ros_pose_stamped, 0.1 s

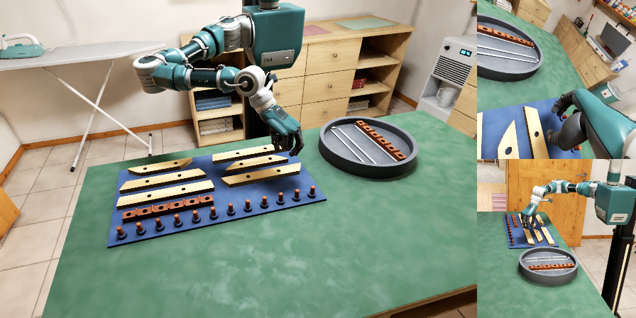R 515 -105 113, 1 1 -100, 72 69 1, 34, tips 15 22 124, 23 71 125, 6 71 125, -10 40 66, -22 39 60. Base. Camera 1127 -379 586, -78 17 -61, 24 97 -4
pose: {position: {x: 0.5149, y: -0.1048, z: 0.1126}, orientation: {x: 0.391, y: 0.920, z: 0.006, w: 0.002}}
gripper: {position: 0.0341}
thumb: {thumb_x: 0.0148, thumb_y: 0.0221, thumb_z: 0.1245}
index: {index_x: 0.0234, index_y: 0.0712, index_z: 0.1254}
middle: {middle_x: 0.0064, middle_y: 0.0712, middle_z: 0.1253}
ring: {ring_x: -0.0103, ring_y: 0.0400, ring_z: 0.0661}
little: {little_x: -0.0217, little_y: 0.0388, little_z: 0.0596}
base: {forward: 0.0000, left: 0.0000, turn_left: 0.000}

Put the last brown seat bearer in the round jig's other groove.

pose: {position: {x: 0.5234, y: -0.1629, z: 0.1128}, orientation: {x: 0.447, y: 0.895, z: 0.006, w: 0.002}}
gripper: {position: 0.0342}
thumb: {thumb_x: 0.0150, thumb_y: 0.0218, thumb_z: 0.1245}
index: {index_x: 0.0234, index_y: 0.0704, index_z: 0.1254}
middle: {middle_x: 0.0064, middle_y: 0.0713, middle_z: 0.1253}
ring: {ring_x: -0.0103, ring_y: 0.0400, ring_z: 0.0662}
little: {little_x: -0.0212, little_y: 0.0394, little_z: 0.0592}
